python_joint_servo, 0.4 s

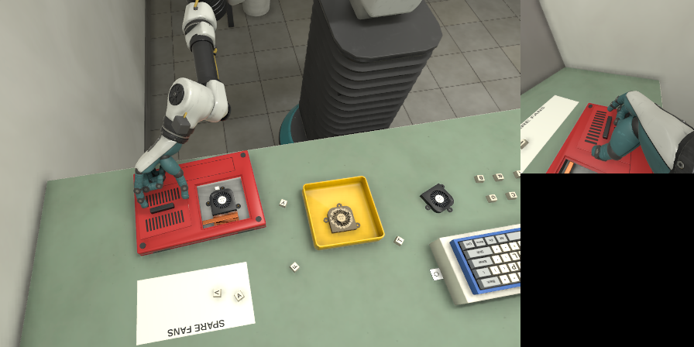R joints -2 81 92 31 -50 125, 525 -666 77, 64 4 -77, 7 -100 1, 50, tips 15 3 124, 15 92 125, 6 44 74, -10 40 66, -22 39 60. Torso joints 209. Base. Camera 829 -487 708, -46 5 -89, 16 99 -2
arm.servo_j([-0.031, 1.417, 1.609, 0.535, -0.881, 2.177])
arm.gripper.move(0.050)
arm.move_thumb(0.015, 0.003, 0.124)
arm.move_index(0.015, 0.092, 0.125)
arm.move_middle(0.006, 0.044, 0.074)
arm.move_ring(-0.010, 0.040, 0.066)
arm.move_little(-0.022, 0.039, 0.060)
torso.move(0.209)
base.move(0.000, 0.000, 0.000)

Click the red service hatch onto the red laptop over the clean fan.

arm.servo_j([-0.033, 1.426, 1.544, 0.555, -0.798, 2.176])
arm.move_thumb(0.014, 0.002, 0.124)
arm.move_little(-0.021, 0.039, 0.060)
torso.move(0.211)
